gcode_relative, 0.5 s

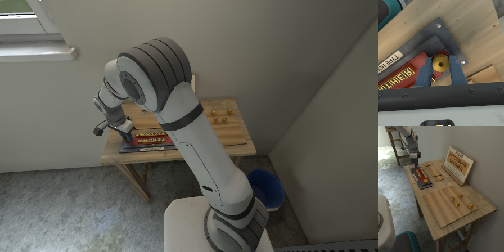R 451 382 840, 1 0 -100, 53 85 0, 27. Camera 1 141 1419, 64 -7 -76, -11 -99 0

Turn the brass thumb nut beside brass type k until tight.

G91 G1 X0.4 Y-0.5 Z-0.3 A0.2 B0.3 C-59.9 S0.1
